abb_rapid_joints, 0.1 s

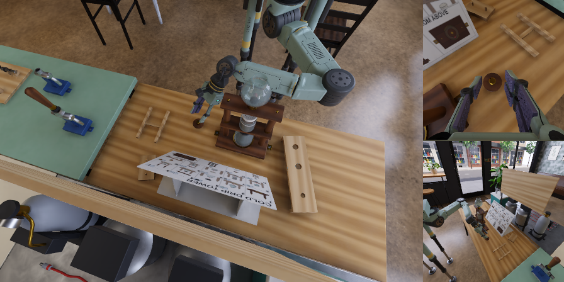R joints -44 91 91 140 122 70 -63, 622 -227 76, 46 -36 -81, -63 -78 -1, 46. Torso joints 582. Base. Camera 1025 -12 843, -36 -15 -92, -31 95 -3
MoveAbsJ [-43.9,91.0,91.3,139.5,121.9,70.3,-62.8], vmax, fine, tool0;
g_MoveTo 45.7;
Set_torso [582.0];
Set_base [0.0,0.0,0.0];

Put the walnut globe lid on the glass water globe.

MoveAbsJ [-44.0,90.9,91.4,139.4,121.8,69.9,-62.2], vmax, fine, tool0;
Set_base [0.0,-0.2,0.0];
